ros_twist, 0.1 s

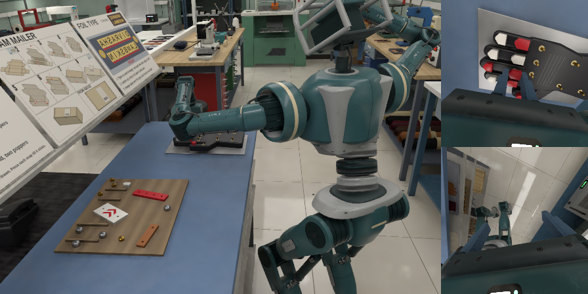R 312 -310 321, 0 0 -100, 0 -100 0, 110. L 540 320 60, -1 1 -100, -57 -82 0, 25. Base. Camera -787 800 646, 82 -38 -43, -44 -90 -5

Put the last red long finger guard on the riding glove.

right_twist: {linear: {x: 0.000, y: 0.000, z: 0.000}, angular: {x: 0.00, y: 0.00, z: 0.00}}
right_gripper: {position: 0.110}
left_twist: {linear: {x: 0.001, y: -0.001, z: -0.033}, angular: {x: 0.00, y: 0.00, z: 0.00}}
left_gripper: {position: 0.015}
cmd_vel: {linear: {x: 0.000, y: 0.000}, angular: {z: 0.00}}
